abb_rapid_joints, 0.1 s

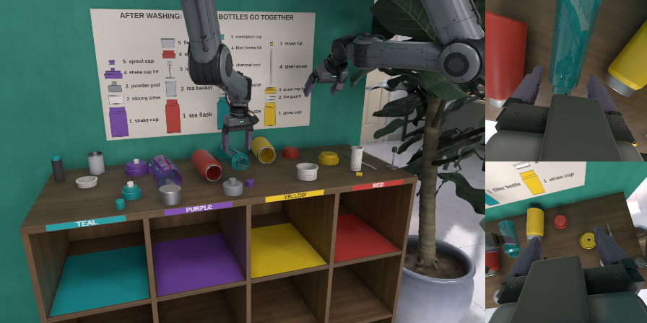R joints -28 21 -6 129 1 -55 22, 413 -269 1184, 70 -2 -71, -3 -100 0, 94. L joints 16 -9 -30 59 16 -71 27, 488 18 983, 13 2 -99, 18 -98 0, 81. Torso joints 768. Base. Camera -744 362 1354, 91 -27 -32, -29 -96 0
T_ROB_R: MoveAbsJ [-28.1,21.1,-5.9,128.9,1.2,-55.3,22.0], vmax, fine, tool0;
T_ROB_R: g_MoveTo 94.0;
T_ROB_L: MoveAbsJ [16.0,-9.5,-30.5,58.7,15.7,-70.7,26.9], vmax, fine, tool0;
T_ROB_L: g_MoveTo 81.0;
Set_torso [767.7];
Set_base [0.0,0.0,0.0];

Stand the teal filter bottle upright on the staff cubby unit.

T_ROB_L: MoveAbsJ [19.1,-9.9,-29.7,50.9,10.1,-65.8,31.9], vmax, fine, tool0;
Set_base [-0.1,0.0,0.0];
